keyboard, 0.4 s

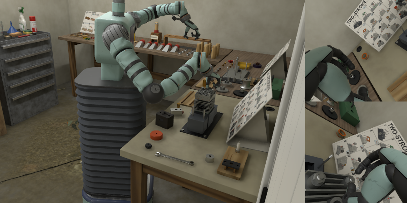R 323 505 1303, 8 100 4, 90 -9 42, 11, tips 14 22 90, 14 57 92, 5 36 62. L 245 329 1675, 0 100 -1, -89 0 47, 25, tips 14 -14 91, 13 -65 92, 5 -37 62. Base. Camera 694, 1 41 91, 100 -3 0

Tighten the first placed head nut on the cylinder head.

R> f4 x1 index 0 -1 0
